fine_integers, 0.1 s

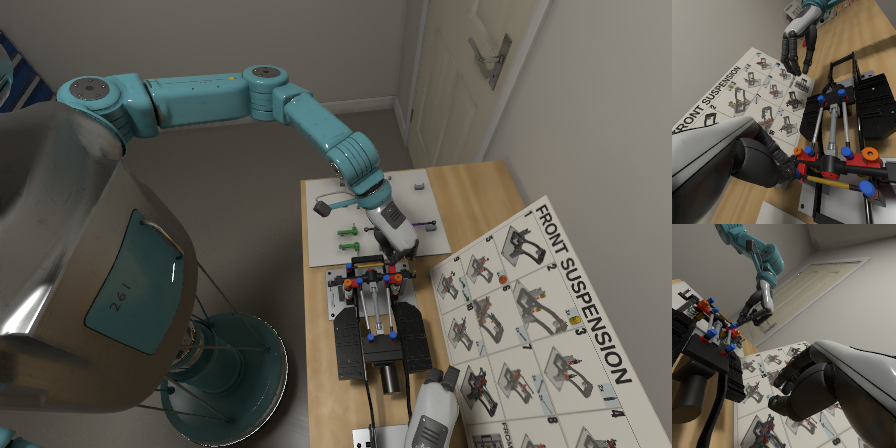R 631 -144 145, 35 45 -82, 29 79 55, 12, tips 15 33 124, 21 60 125, 4 60 125. L 574 91 130, 3 -4 -100, -78 63 -4, 0, tips 13 -41 125, 17 -50 125, 7 -44 71. Base. Camera 507 -228 732, -7 55 -83, 100 4 -6
63082,-14450,14510,5529,27160,7702,1209,1480,3282,12427,2145,5968,12514,412,6014,12501,57431,9055,12991,-13542,28243,-695,0,1290,-4119,12469,1706,-4973,12510,664,-4379,7140,0,0,0

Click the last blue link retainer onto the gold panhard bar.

63092,-14452,14506,5529,27161,7701,1189,1497,3286,12377,2150,5988,12520,413,6033,12509,57431,9054,12791,-13544,28241,-699,0,1490,-4319,12369,1706,-5073,12510,664,-4379,6841,-2,-1,0
